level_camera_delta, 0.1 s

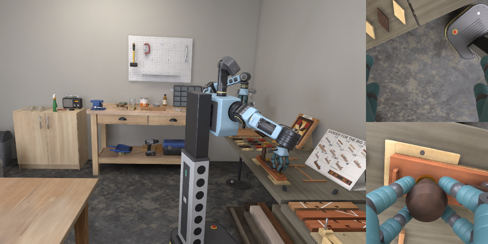R 615 577 1464, 0 100 0, -27 0 96, 24, tips 19 -20 130, 19 20 131, -19 20 131, -19 -21 131. L 473 274 1943, 0 100 0, -34 0 -94, 112, tips 18 66 131, 19 -66 131, -19 -66 131, -19 66 131. Base. Camera 660, 1 21 98, 100 -4 0

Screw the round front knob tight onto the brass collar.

R500499500500427500513t499492500i500508500m500509500r500493500 L500500500500500500499i500500500m500500500r500500500 B500500500
